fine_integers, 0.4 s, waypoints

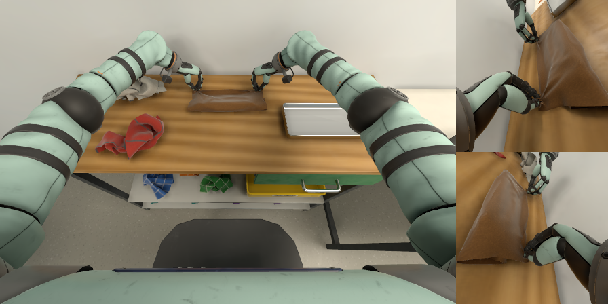R 662 -118 868, -1 2 -100, 47 88 1, 0, tips 13 36 103, 18 45 105, 3 44 104. L 662 122 870, -1 -3 -100, -48 88 -2, 0, tips 12 -37 103, 18 -46 105, 3 -44 104. Base. Head 0 55. Camera 126 0 1355, 47 0 -88, 0 -100 0
66170,-11777,86793,-7536,-30312,-284,0,1320,3649,10287,1810,4517,10482,330,4394,10412,66229,12214,86952,7702,-30325,357,0,1186,-3686,10262,1846,-4591,10518,323,-4358,10360,0,0,0,-16,9596

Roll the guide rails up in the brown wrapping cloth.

66540,-11766,86773,-7674,-30364,-308,0,1439,4468,9970,1721,3767,10179,345,4274,10323,66588,12229,86934,7940,-30306,293,0,1363,-4380,10020,1730,-3714,10186,332,-4218,10288,8,0,0,-45,9596
